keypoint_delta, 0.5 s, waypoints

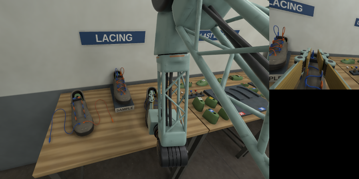R 130 416 558, -2 4 100, 100 -1 2, 22. Camera 585, 2 56 83, 100 -3 0

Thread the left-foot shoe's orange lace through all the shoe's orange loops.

R573437501502626462525626457
